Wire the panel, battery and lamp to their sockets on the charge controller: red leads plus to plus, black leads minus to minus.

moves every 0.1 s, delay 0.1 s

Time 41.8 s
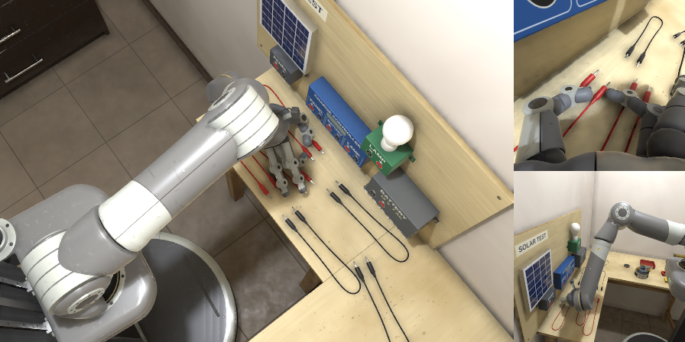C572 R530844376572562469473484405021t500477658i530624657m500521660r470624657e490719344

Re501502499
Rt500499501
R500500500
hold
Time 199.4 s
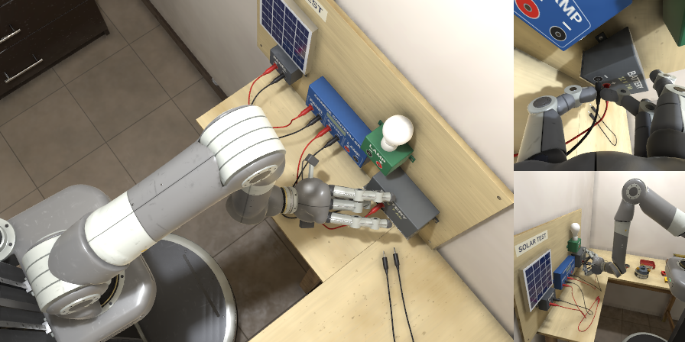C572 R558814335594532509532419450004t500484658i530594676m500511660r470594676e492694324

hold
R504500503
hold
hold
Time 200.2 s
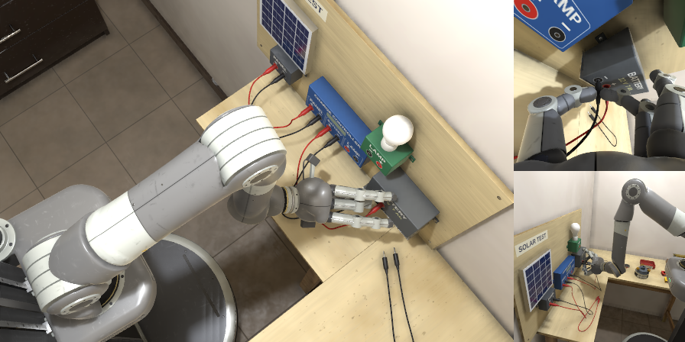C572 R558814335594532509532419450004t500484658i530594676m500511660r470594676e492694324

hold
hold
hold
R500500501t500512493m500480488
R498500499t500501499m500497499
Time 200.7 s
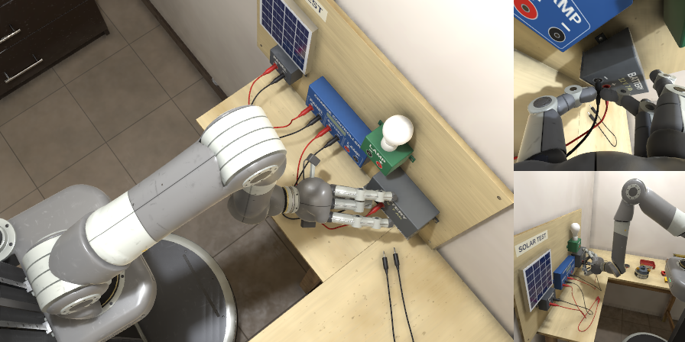C572 R558814335594532509532419450004t500484658i530594676m500511660r470594676e492694324

R498501498500499500500t500499500m500501500
R497500497t500497500m500503500
R496499496499498501500t500496500m500504500
R496500495499498502500t500495500i500507497m500506500r500507497
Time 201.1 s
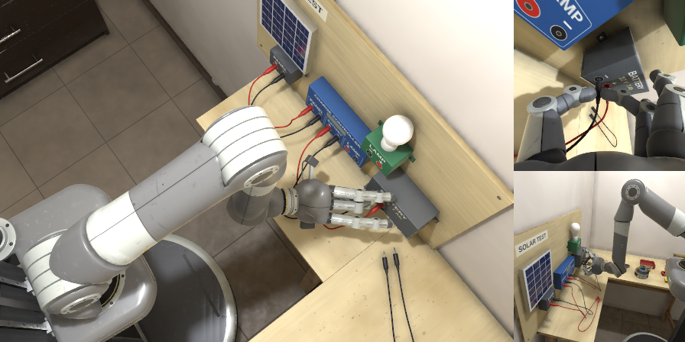C572 R558814335594532510532419451006t500482658i530594676m500512661r470594676e492694324

R498501495t500498499i500519490r500516491
R500502495500499501500t500500499i500520489m500503499r500517491
R502503496i500519488r500516490
R502503497t500501500i500513490r500514490
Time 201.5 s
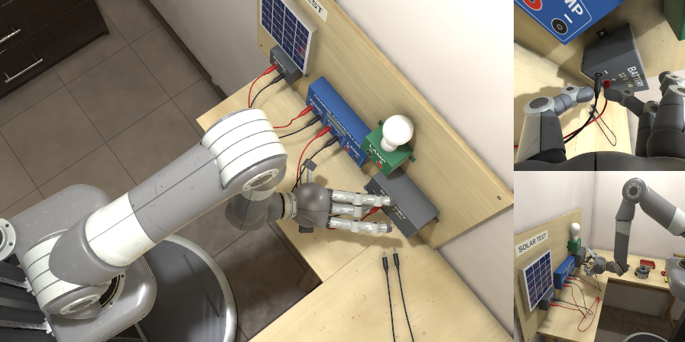C572 R557815333593534512535419452015t500479658i530610668m500517661r470608669e492693322

Ri500508493r500511491
Ri500504496r500508494
Ri500503497
Ri500503497r500502498
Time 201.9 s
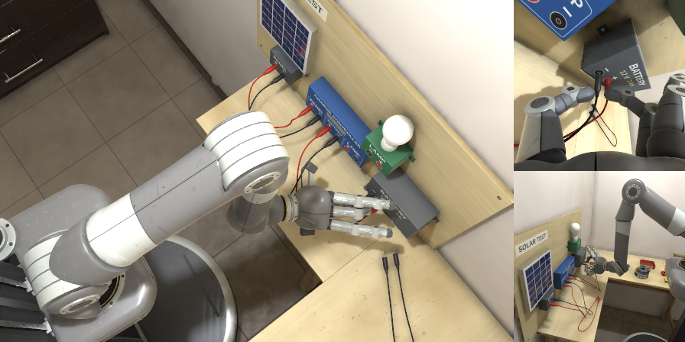C572 R557816332593534512535420452015t500480658i530619662m500518660r470623659e493693321

Rt500504500i500505495m500496500
Rt500505500m500495500
Rm500495500
Rt500499500m500495500
Rm500495500
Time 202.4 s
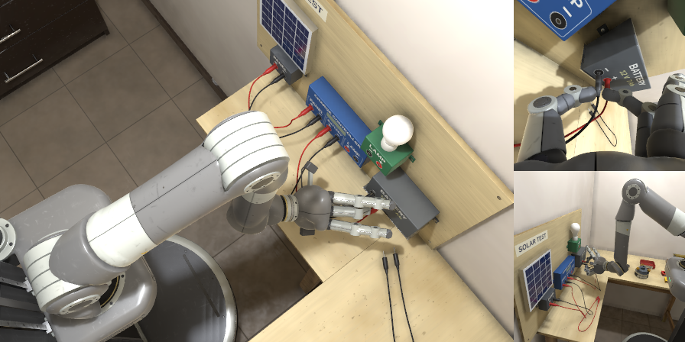C572 R557816332593534512535420452007t500484658i530619662m500514660r470624657e493693321

Rm500495500
Rt500503498m500495497r500499501
Rt500512494i500503498m500484490r500496504
Rt500517491i500498502m500478484r500493506
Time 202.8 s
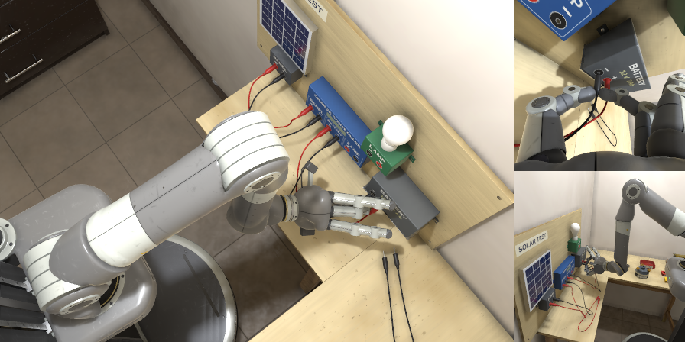C572 R557815332593534512535420452004t500482658i530619662m500509660r470624657e493693321

Rt500517490i500494505m500477483r500492506
Rt500518489i500492506m500475482r500492506
Rt500518489i500493505r500492506
Rt500519489i500494504m500474481r500492505
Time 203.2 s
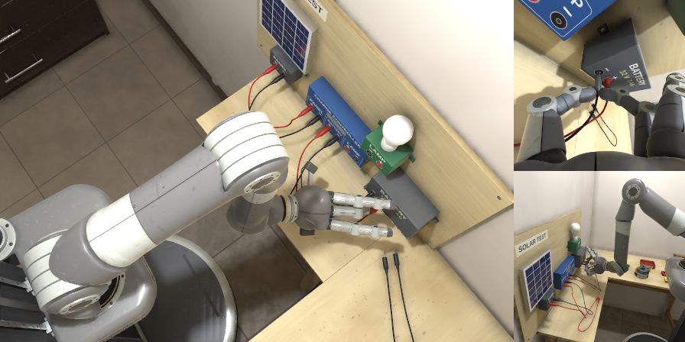C572 R557816332593534512535420452004t500483658i530614666m500510661r470616664e493693321

R502500501t500519488i500494504m500473480r500492505
R504500502i500494504m500472479r500492505
R506500504t500521486i500495503m500469476r500492505
R507499506t500523485m500467474r500492505
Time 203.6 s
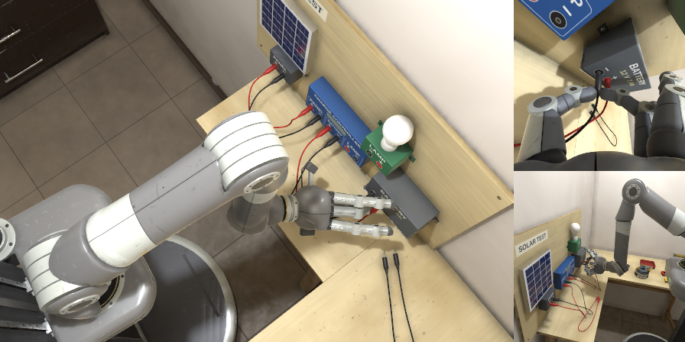C572 R557816332593534512535420452003t500484659i530608670m500510661r470607670e493693321

R508500506r500492504
R508499507i500498501r500495502
R508499507i500498501r500497501
R508499507
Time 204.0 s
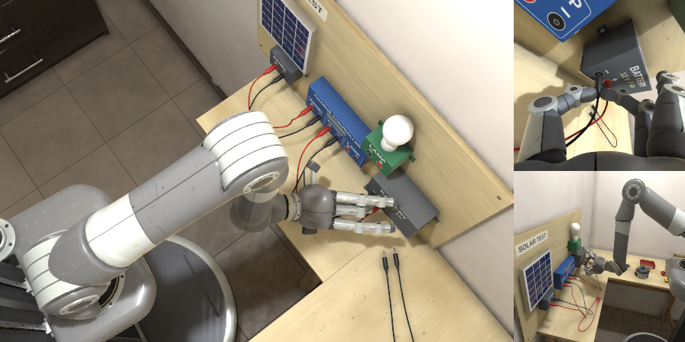C572 R559816333593534512535420452003t500484658i530603673m500511661r470596676e493693322

Ri500498501r500499501
hold
hold
Ri500498501r500499500
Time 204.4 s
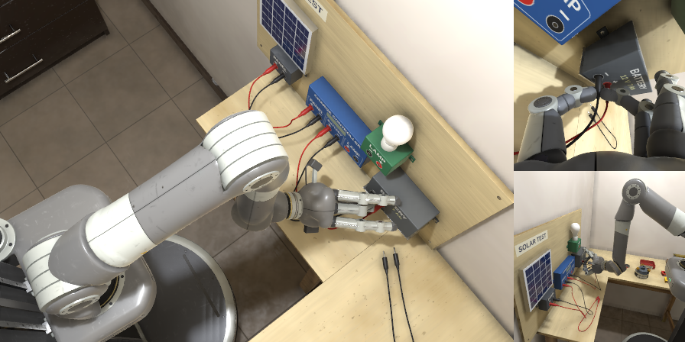C572 R559816333593534512535420452003t500484658i530601674m500511661r470595677e493693322

R503500503t500512493i500499500m500481489
R501500500t500499500i500501500m500499500r500501500
R499500499t500498500m500501500
Rt500497500m500503500
Rt500496500i500499500m500504500
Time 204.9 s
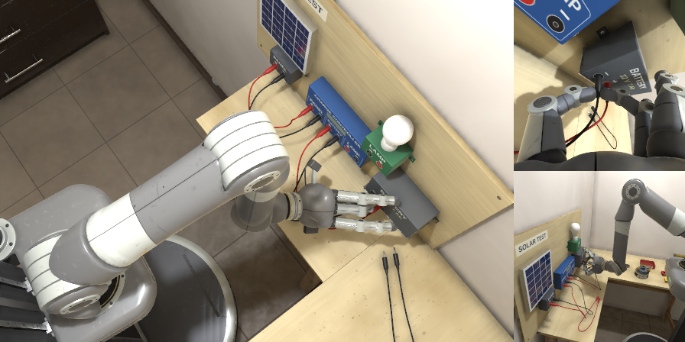C572 R559816333593534512535420452005t500483659i530602674m500511661r470596676e493693322

Rt500492500i500506496m500510500r500508496
R493499496500501500500t500493499i500511493m500509499r500518489
R482496490501502501500t500497499i500514491m500506499r500519488
R470493485503503501500i500512491r500517488
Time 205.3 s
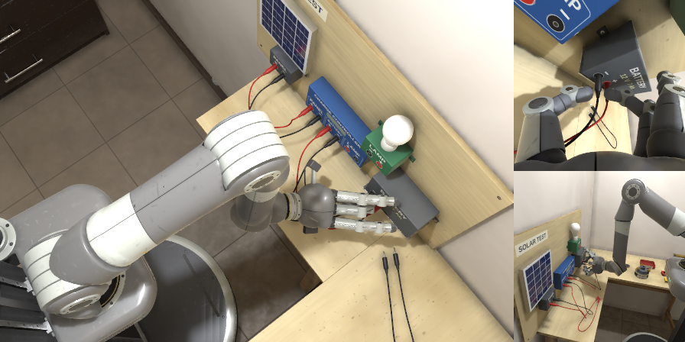C572 R558816333593534511535420452019t500476658i530607671m500519661r470604672e493693322

R462491482505506502500i500509493r500512490
R462493487507509503500r500508493
R466496497509512503500i500506495r500505496
R470500507511514504500i500505496r500503498
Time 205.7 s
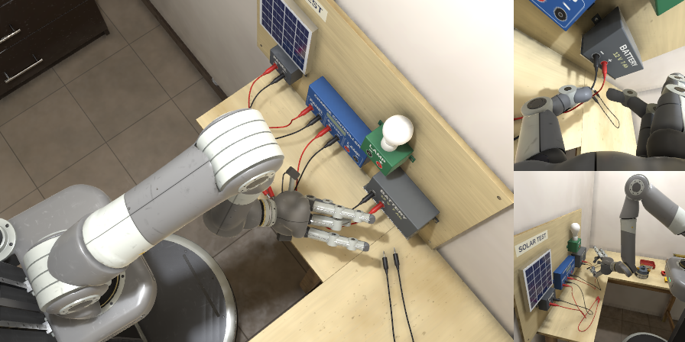C572 R545812326593536507534424445022t500476657i530616664m500521660r470620660e490689321

R472503513511514504500i500505496
R471505516511514504500i500505496
R469507519510514504500e490501518
R465508520510513504500
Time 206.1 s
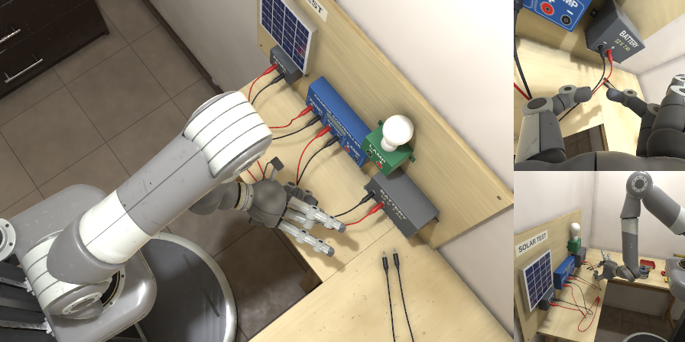C572 R530813330591542493523438425022t500476658i530622659m500521660r470625657e486688327

R459510520510514503500
R458510519510514503500
R460510518511514503500e485506523
R465509515511514502500e487505519
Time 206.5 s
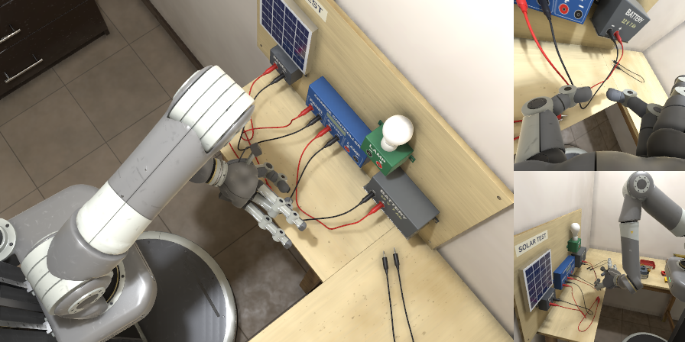C572 R513817339586548482509451413022t500476658i530624657m500521660r470625657e479690339

R471508514511513502500e488504515
R473511515511513502500e491504513
R475516515512513502500e493509514
R482524515510511502500e498517515
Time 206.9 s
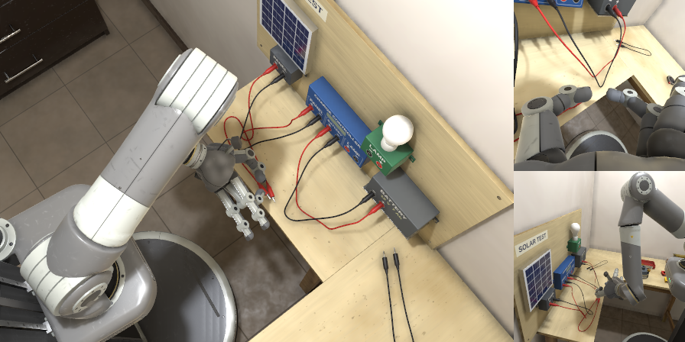C572 R499822346580554474491467406022t500476658i530624657m500521660r470625657e474692346

R492533513507509502500e505527514
R500534510505506502500e509529510
R506526506503503502500
R506515503502501501500
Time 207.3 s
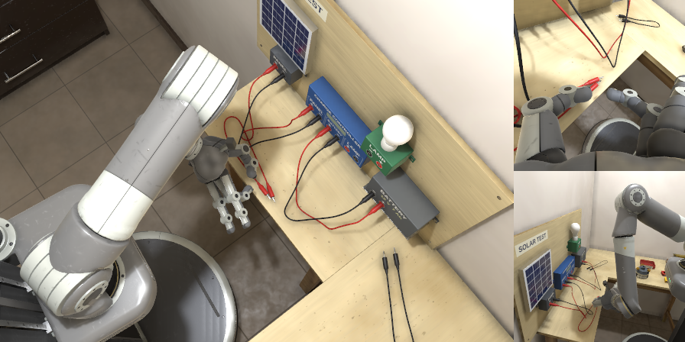C572 R494835351575559469478478405022t500476658i530624657m500521660r470625657e475703353

R503506500
hold
hold
R499506500
